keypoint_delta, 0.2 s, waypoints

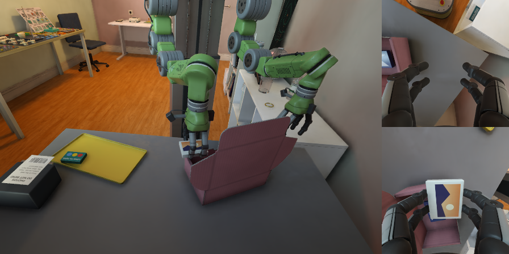R 34 416 485, -1 100 0, -22 -1 98, 63, tips 19 -40 146, 18 40 146, -18 39 146, -18 -40 146. L 393 400 578, 0 100 0, 93 0 38, 66, tips 19 41 147, 18 -41 147, -18 -41 147, -18 41 147. Base. Camera 541, 3 57 82, 100 -6 0

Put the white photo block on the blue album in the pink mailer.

R555499492504500515500501483t500512498i500483497m500483497r500518497 L500500500504500502496500498t500500500i500500500m500500500r500500500 B500500500
